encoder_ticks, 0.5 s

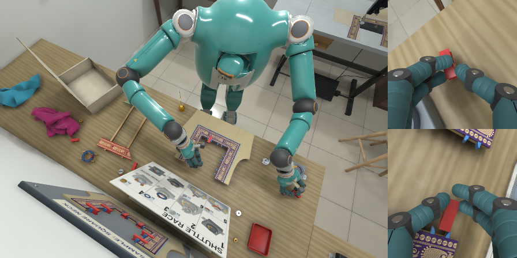R joints 67 59 -60 97 83 -55 46, 541 -135 51, 26 45 -85, 96 -2 28, 5, tips 0 -11 146, 12 8 145, -12 14 147. L joints 61 28 -33 72 6 -98 143, 646 288 48, 41 53 -74, 48 -82 -31, 5, tips 0 12 145, 12 -8 145, -12 -14 147. Torso joints 470. Base. Camera 742 -144 858, -41 -3 -91, -7 100 0
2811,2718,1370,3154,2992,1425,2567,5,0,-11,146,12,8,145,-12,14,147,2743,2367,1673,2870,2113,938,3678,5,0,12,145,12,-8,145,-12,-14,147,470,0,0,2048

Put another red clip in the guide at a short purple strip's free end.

2787,2744,1375,3167,3003,1435,2544,0,0,-8,145,12,8,146,-12,9,145,2743,2367,1673,2870,2113,938,3678,0,0,9,144,12,-8,146,-12,-9,145,470,0,0,2048
